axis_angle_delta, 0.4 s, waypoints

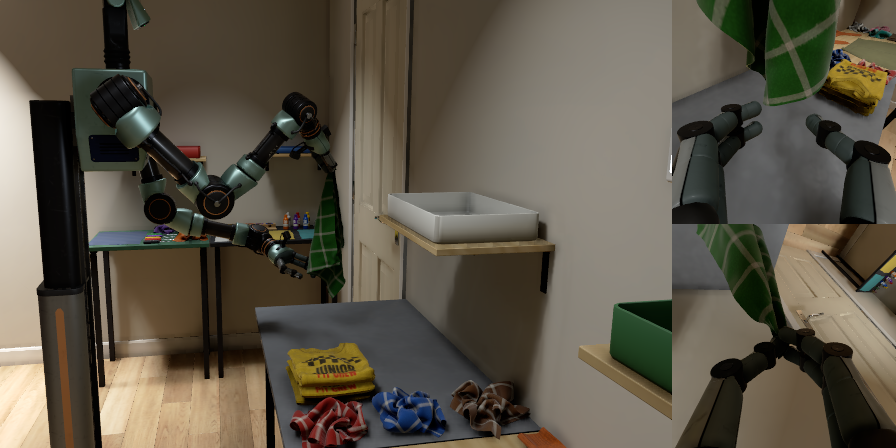R 617 -45 1268, 47 55 -69, -37 83 41, 0, tips 0 -6 146, 12 3 147, -12 6 147. L 562 32 936, 54 -77 -35, -82 -58 0, 45, tips 0 31 145, 12 -31 146, -12 -30 146. Base. Camera 209 -1703 1413, 25 95 -18, 97 -25 1

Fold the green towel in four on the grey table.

right position: -0.1 0.0 0.0; rotation: -0.77 0.07 0.63 0.1; thumb: 0.0 1.4 -0.7; index: 0.0 -1.0 -0.5; middle: 0.0 -1.0 -0.4
left position: -0.1 0.0 0.1; rotation: 0.54 0.80 0.26 0.1; thumb: 0.0 0.0 0.0; index: 0.0 0.0 0.0; middle: 0.0 0.0 0.0
base: 0.0 0.0 0.0
